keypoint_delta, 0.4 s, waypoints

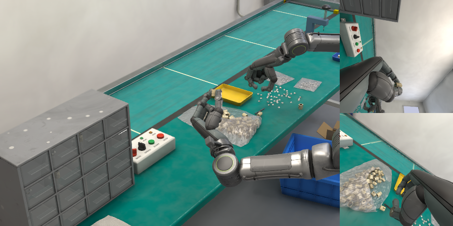R 317 943 1800, -4 100 -4, -80 -1 61, 5, tips 21 39 128, 22 72 129, 7 52 89, -11 48 79, -26 47 71. L 111 732 1380, 32 -64 69, 74 -28 -61, 1, tips 18 -43 148, 19 -69 149, 8 -54 75, -12 -51 67, -26 -49 61. Camera 1050, -1 50 87, 100 3 0

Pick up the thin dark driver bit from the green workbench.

R511573527513499503510500514t500500500i500500500m500500500l500499499 L500500500497501503503499497t502485495i503514495m500501501r500501500l501500500
